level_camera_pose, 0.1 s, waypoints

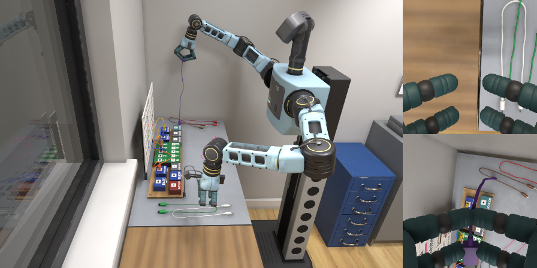R -91 437 1640, -31 95 7, 93 29 22, 0, tips 19 -3 109, 19 7 109, -19 13 108, -19 -12 108. L 40 717 799, -12 99 -1, -6 0 100, 20, tips 19 18 109, 19 -18 109, -19 -18 109, -19 18 109. Base. Camera 854, 2 48 88, 100 -4 0
R477609660469595507593529522000t500500500i500500500m500500500r500500500 L510679450488599499494500600020t500500500i500500500m500500500r500500500 B500500500

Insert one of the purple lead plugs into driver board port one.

R477598660467594508593531518000t500513488i500481482m500483485r500517485 L510679449488599499493500600019
